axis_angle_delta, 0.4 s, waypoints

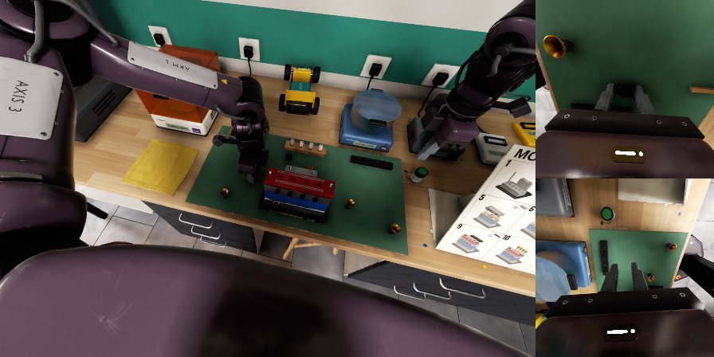R 530 -266 945, 0 0 -100, -99 -13 0, 24. L 460 147 784, 0 0 -100, 100 0 0, 38. Base. Camera 122 16 1360, 50 13 -86, 24 -97 0

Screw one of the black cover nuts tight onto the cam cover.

right position: -0.1 0.0 0.0
left position: 0.0 0.0 0.0; rotation: 0.17 -0.59 0.79 0.1; gripper: 1.5
base: 0.0 0.1 0.0
